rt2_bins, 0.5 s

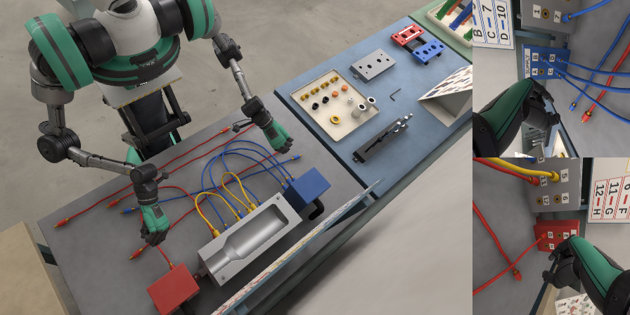R 498 -268 119, 18 -65 -74, 96 28 -1, 14, tips 15 26 124, 15 67 125, 6 43 74, -10 40 66, -22 40 59. L 483 328 114, 19 63 -75, -96 29 -1, 15, tips 15 -26 124, 15 -68 126, 7 -44 74, -10 -40 66, -22 -39 59. Base. Camera 752 -238 1068, -31 35 -89, 60 79 10

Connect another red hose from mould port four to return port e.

0 119 96 79 129 127 98 220 128 128 128 128 128 128 128 128 128 128 128 128 128 128 128 121 154 82 128 128 155 216 128 128 128 128 128 128 128 128 128 128 128 128 128 128 128 128 128 128
